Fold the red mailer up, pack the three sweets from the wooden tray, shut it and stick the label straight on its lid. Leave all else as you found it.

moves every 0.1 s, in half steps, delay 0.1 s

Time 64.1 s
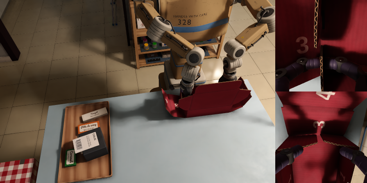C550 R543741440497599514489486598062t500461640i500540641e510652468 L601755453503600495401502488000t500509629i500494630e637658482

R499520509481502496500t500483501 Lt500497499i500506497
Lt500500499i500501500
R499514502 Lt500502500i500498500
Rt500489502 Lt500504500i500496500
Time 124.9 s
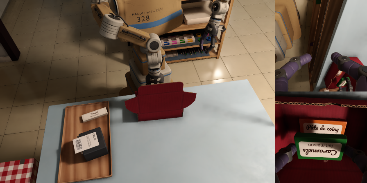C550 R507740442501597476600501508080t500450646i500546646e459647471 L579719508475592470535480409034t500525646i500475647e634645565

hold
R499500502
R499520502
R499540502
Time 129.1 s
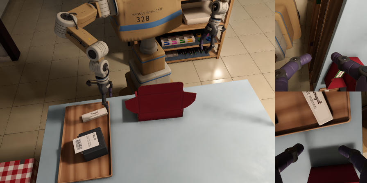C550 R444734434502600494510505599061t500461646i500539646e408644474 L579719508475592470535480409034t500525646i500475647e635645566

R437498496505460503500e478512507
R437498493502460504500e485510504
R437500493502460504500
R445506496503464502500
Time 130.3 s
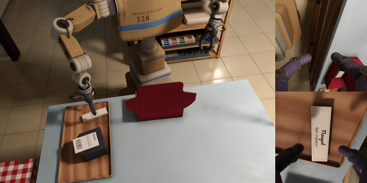C550 R422744431500600500465500594061t500461646i500539646e401652476 L579719508475592470535480409034t500525646i500475647e635645565

hold
R503496502
hold
R502496504
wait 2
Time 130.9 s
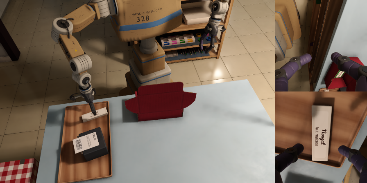C550 R423744431500600500465500594061t500461646i500539646e401652476 L579719508475592470535480409034t500525646i500475647e635645565

R498528499t500504500i500496500e506526492
R497560498i500495500e509544487
R496564499i500496500
R499548502t500503499i500495499
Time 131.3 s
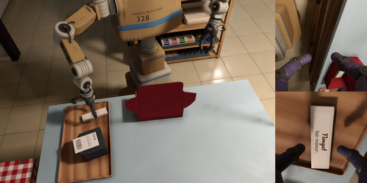C550 R422752431500600501465500594054t500464646i500535647e402656475 L579719508475592470535480409034t500525646i500475647e635645565

R501524503t500501500i500499500
Ri500501500
hold
Rt500505500i500495500
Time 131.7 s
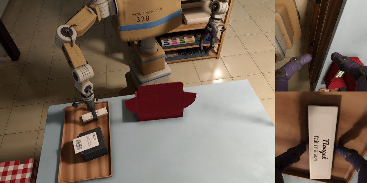C550 R422757431500600500465500594051t500465646i500534646e403660474 L579719508475592470535480409034t500525646i500475647e635645566

Ri500495500
Rt500505500
Rt500505500i500495500
Rt500505500
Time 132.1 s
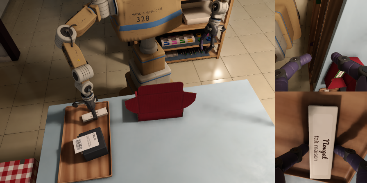C550 R422757431500600500465500594042t500471646i500530646e403660474 L579719508475592470535480409034t500525646i500475647e635645566

Rt500501500i500499500
Rt500503499i500494499
Rt500507498i500489497
Rt500509497i500486496
hold
Rt500509498i500487497
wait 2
R501450503
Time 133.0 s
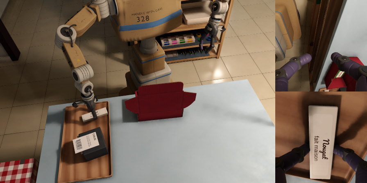C550 R422757431500600500465500594037t500473646i500527646e403660474 L579719508475592470535480409034t500525646i500475647e635645566

R501406503
R508392506
R520406514
R545432523500504500500
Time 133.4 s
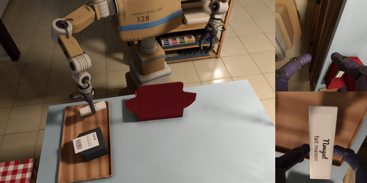C550 R423740431501600500465501594037t500473646i500527646e400653476 L579719508475592470535480409034t500525646i500475647e635645566

R569458533500508500500e521470495
R587478543502510501500e532474488
R598488548502510501500e541484482
R604494547501510498500e548490480
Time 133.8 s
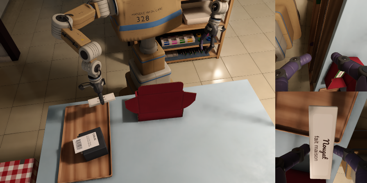C550 R439733438500600500470500595037t500473646i500527646e403646476 L579719508475592470535480409034t500525646i500475647e634645565

R603496541501510498500e562488477
R603496530501510498500e579482477
R606496515501510498500
R608498501500510500500
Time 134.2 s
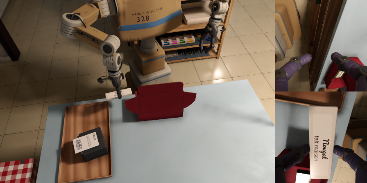C550 R461732445500600500477500597037t500473646i500527646e415643472 L579719508475592470535480409034t500525646i500475647e634645565

R610500495500510500500
R609500492501510498500
R608498491499510497500
R608500491498510499500
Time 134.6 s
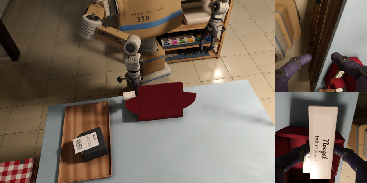C550 R484733444500600501485499599037t500473646i500527646e437644468 L579719508475592470535480409034t500525646i500475647e634645565

R605504492498510499500
R582522493498508499500
R561540496498506499500
R528530498
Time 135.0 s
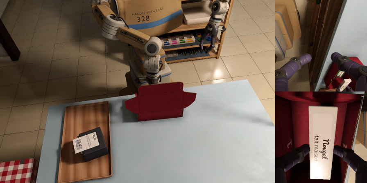C550 R505737442500600501491499600037t500473646i500527646e461649471 L579719508475592470535480409034t500525646i500475647e634645565

hold
R494498501
hold
hold
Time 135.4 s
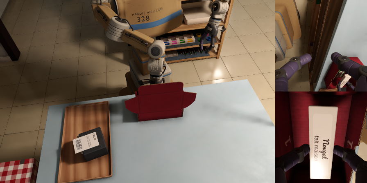C550 R507740442500600500492500600037t500473646i500527646e466652473 L579719508475592470535480409034t500525646i500475647e634645565

hold
hold
R492498502
hold
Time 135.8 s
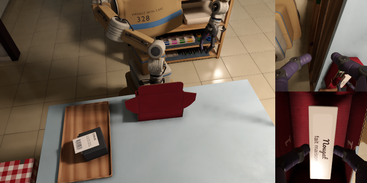C550 R508740441500600500492500600037t500473646i500527646e466652473 L579719508475592470535480409034t500525646i500475647e635645566

hold
hold
R498526503
R498552503
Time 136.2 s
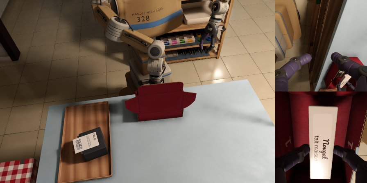C550 R507740441500600500492500600037t500473646i500527646e465652472 L579719508475592470535480409034t500525646i500475647e635645566

R497550505
R498530503t500507498i500490498
Rt500502499i500497499
Rt500499500i500501500
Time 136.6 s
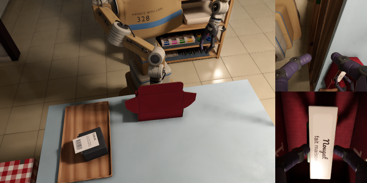C550 R507750441500600500492500600038t500473646i500528646e466659472 L579719508475592470535480409034t500525646i500475647e635645566

Rt500497500i500503500
R496498502t500495500i500505500
Ri500504500
Rt500497500i500502500
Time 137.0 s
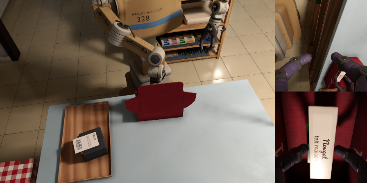C550 R507750441500600500492500600046t500469646i500532646e466659472 L579719508475592470535480409034t500525646i500475647e635645566

hold
Rt500499500
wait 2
R497454505
R493412507499498497500t500505500i500495500
R480404522498494492500e439430487
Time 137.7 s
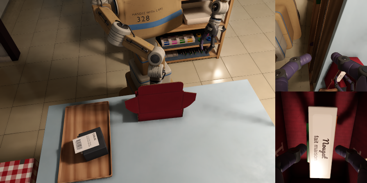C550 R507747441500600500492500600049t500467646i500533646e466657472 L579719508475592470535480409034t500525646i500475647e635645566

R463424540496488485500t500505500i500495500e401440481
R445440559495482479500t500501500i500499500
R436454572494478474500t500504499i500495499
R433458580493478471500t500503500i500497500
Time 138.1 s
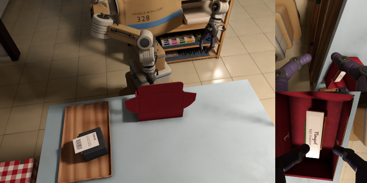C550 R501730449510599496484505599039t500472646i500528646e445644469 L579719508475592470535480409034t500525646i500475647e635645565

R431460583493476471500i500496499
R432464582493476471500t500499501i500501501
R438466574494478474500t500500501i500500501
R460478548497486483500
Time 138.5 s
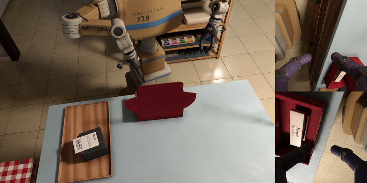C550 R487722465532594493470517594033t500474646i500525646e412644473 L579719508475592470535480409034t500525646i500475647e635645566

R485492519t500501500
hold
hold
hold
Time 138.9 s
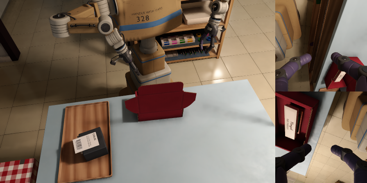C550 R482719471539592494466521591033t500475647i500525647e402646477 L579719508475592470535480409034t500525646i500475647e634645565

hold
hold
R501496503
hold
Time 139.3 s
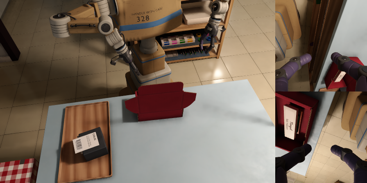C550 R482719471539592494466521592033t500475646i500525647e402646477 L579719508475592470535480409034t500525646i500475647e635645565

hold
hold
B502497496
B506488482
B512476465
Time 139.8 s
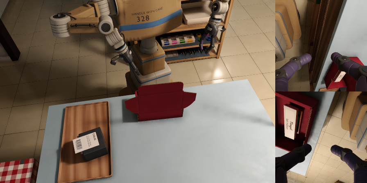C550 R482719471539592494466521592033t500475646i500525647e401646477 L579719507475592470535480408034t500525646i500475647e634645565

B517465450
B521458440
B522455437
B520458441
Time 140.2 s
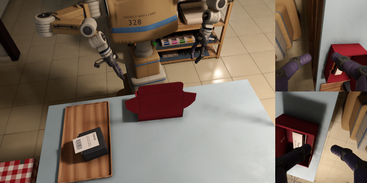C550 R458719464538592489479521596033t500475646i500525647e379646481 L559719486471592474522480405034t500525646i500475647e621645535

B516467452
B511479468
B505491487
R509496504
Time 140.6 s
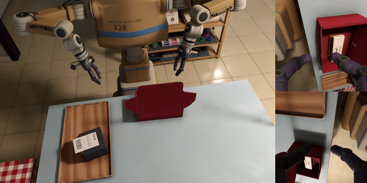C550 R431719459536592483493521598033t500475646i500525647e357645487 L534719467468592478508480402034t500525646i500475647e605645508

hold
hold
hold
hold
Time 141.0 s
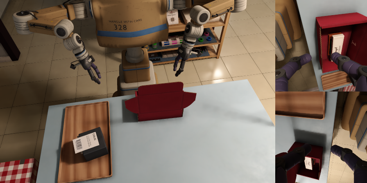C550 R432719460536592483493521598033t500475646i500525647e356646487 L535719467468592478508480402034t500525646i500475647e604645507

hold
hold
R525494471 L529490476
R548490436 L557482449
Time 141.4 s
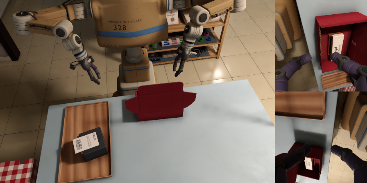C550 R432719459536592483493521598033t500475646i500525647e356646487 L534719467468592478508480402034t500525646i500475647e604645507

R560488423 L570480437
R562486424 L573480436
R559486424 L569480438
R558488426 L566484439
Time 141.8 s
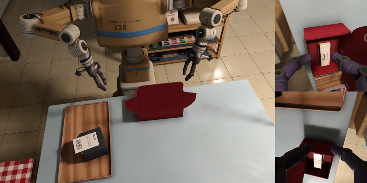C550 R443717444536592484492520598033t500475646i500525647e369644477 L548715454467592479508480402034t500525646i500475647e606646510

R556488425 L567488437
R558486423e587488472 L565492438
R556486425497500501500 L552496439
R553486430 L530498438
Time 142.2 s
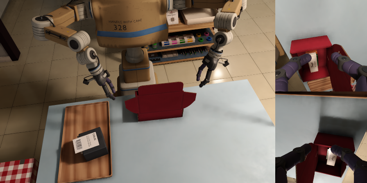C550 R456715427536592484492520598033t500475646i500525647e386642470 L563713440467592479508480402034t500525646i500475647e604645507

R532492457 L489498439
L456500443
R496496502 L459498467
L480498491
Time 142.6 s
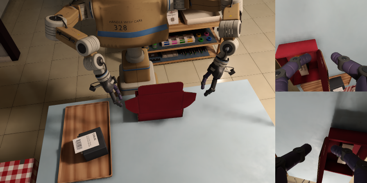C550 R464714417535592484492520598033t500475646i500525647e399642467 L563714427467592479508480402034t500525646i500475647e595644496

L498496503497500501500
hold
hold
hold
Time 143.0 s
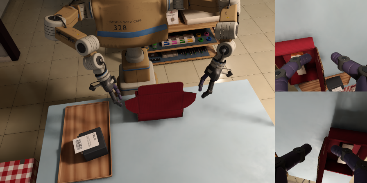C550 R464713417535592483492521597033t500475646i500525647e399641467 L561714425467592478508479402034t500525646i500475647e593644495

hold
R496498502 L495496504
R496498502 L493496503
L493496503
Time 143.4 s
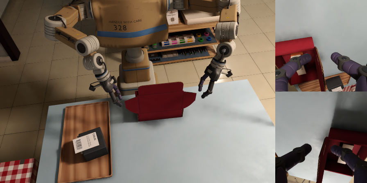C550 R463714417535592483492521597033t500475646i500525647e399642467 L561714425467592478508479402034t500525646i500475647e593644495

R496498502
hold
hold
R514504505t500506500i500494500 L481504504t500495500i500505500e490500490
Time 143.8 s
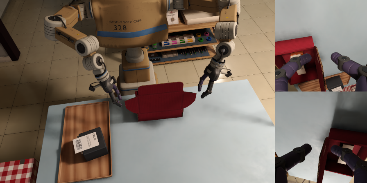C550 R463714417535592483492521597033t500475646i500525647e399642467 L560714425467592478508479402034t500525646i500475647e593644495

R532510507 L463510501e485500487
R539512507t500506500i500494500 L456512501t500495500i500505500
R536510508t500504499i500495499 L458510501t500496500i500505500
R522506507t500510496i500487495 L473504501t500494498i500508497
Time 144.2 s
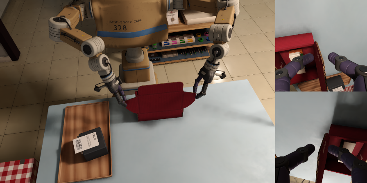C550 R470716418535592483492521597021t500481646i500519647e403643467 L553716425467592478508479402023t500520646i500480646e592644494

Rt500501500i500499500 L488500504t500498500i500502500
Rt500498501 Lt500494498i500509497
Rt500501502i500500502 Lt500498501i500501501
Ri500497501 Lt500497501i500502501
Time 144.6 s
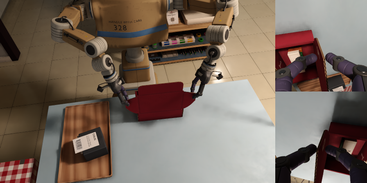C550 R472717418535592483492521597015t500484646i500516646e406644466 L551717425467592478508479402010t500514645i500487645e591645493

Rt500505500i500495500 Lt500498501i500501502
Rt500506500i500495500 Lt500496500i500503501
Rt500505500i500495500 Lt500495500i500504500
Rt500505500i500495500 Lt500496500i500505500
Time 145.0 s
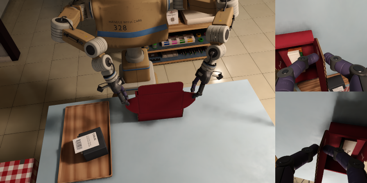C550 R472717418535592483492521597003t500491646i500510647e405644466 L551717425467592478508479402005t500511646i500489647e591645493

Rt500501500i500499500 Lt500496500i500505500
Rt500509495i500487493 Lt500499500i500501500
Rt500517490i500475485 Lt500491496i500513494
Rt500523486i500467479 Lt500483490i500525485
Ri500469480 Lt500478487i500532479
